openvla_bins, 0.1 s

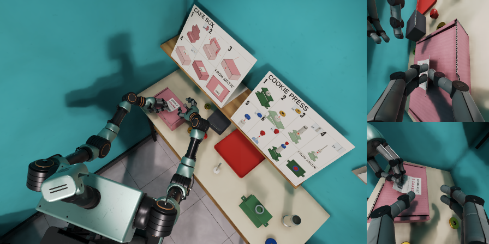R 5 -100 1418, -35 -48 80, 75 -66 -7, 50, tips 0 -34 146, 12 33 147, -12 33 147. L -109 -89 1484, 81 17 55, -49 71 50, 0, tips 0 7 144, 12 -6 146, -12 -6 146. Base. Camera 2238, 2 -42 -91

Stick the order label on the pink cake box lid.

123 120 140 128 127 127 100 128 128 128 128 128 128 128 128 128 128 128 128 128 128 128 0 128 128 128 128 128 128 128 128 128 128 128 128
